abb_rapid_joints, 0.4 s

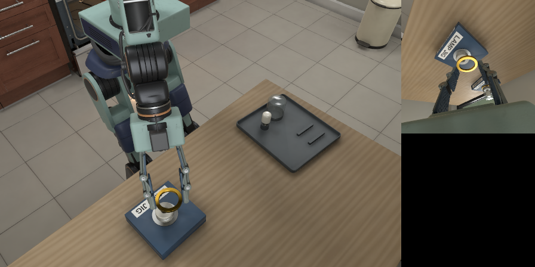R joints 33 33 1 110 -3 12 4, 524 -310 105, 36 -23 -91, 55 84 1, 56. Torso joints 418. Base. Camera 842 -527 729, -47 46 -75, 71 71 -1
MoveAbsJ [32.7,32.9,0.8,109.7,-2.8,12.4,3.7], vmax, fine, tool0;
g_MoveTo 55.8;
Set_torso [417.9];
Set_base [0.0,0.0,0.0];

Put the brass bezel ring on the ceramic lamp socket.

MoveAbsJ [33.5,35.0,0.5,109.0,-2.7,10.5,3.6], vmax, fine, tool0;
g_MoveTo 51.2;
Set_base [-0.1,0.2,0.0];
